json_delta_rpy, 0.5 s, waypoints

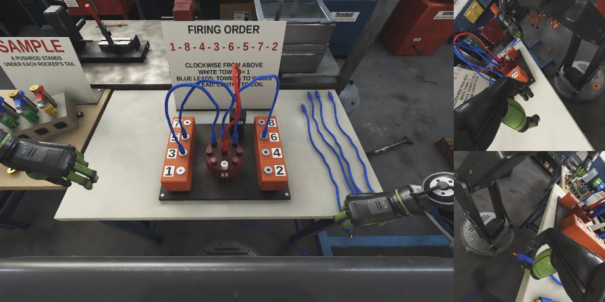R 203 -338 873, -2 -1 -100, -2 100 -1, 14, tips 14 29 124, 24 58 125, 6 59 125, -10 43 56, -22 42 51. L 276 368 994, 0 -1 -100, -1 100 -1, 41, tips 15 -19 124, 23 -74 125, 7 -75 125, -10 -41 66, -21 -40 59. Base. Head 0 57. Camera 90 0 1429, 54 0 -84, 0 -100 0

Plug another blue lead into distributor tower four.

{"right": {"position": {"x": 0.1, "y": -0.8, "z": -3.5}, "rotation": {"roll": 0.0, "pitch": 0.8, "yaw": 0.8}, "grip": 0.32, "thumb": {"thumb_x": 0.0, "thumb_y": -5.5, "thumb_z": 0.0}, "index": {"index_x": 0.0, "index_y": 12.1, "index_z": 0.0}, "middle": {"middle_x": 0.0, "middle_y": 10.4, "middle_z": 0.0}, "ring": {"ring_x": 0.1, "ring_y": -2.5, "ring_z": 7.6}, "little": {"little_x": 0.4, "little_y": -2.0, "little_z": 6.1}}, "left": {"position": {"x": -0.1, "y": 0.1, "z": 0.0}, "thumb": {"thumb_x": -0.1, "thumb_y": 0.2, "thumb_z": 0.0}, "index": {"index_x": 0.0, "index_y": -0.5, "index_z": -0.2}, "middle": {"middle_x": 0.0, "middle_y": -0.4, "middle_z": 0.1}, "ring": {"ring_x": -0.1, "ring_y": 0.1, "ring_z": -0.5}, "little": {"little_x": -0.5, "little_y": 0.0, "little_z": -0.7}}}
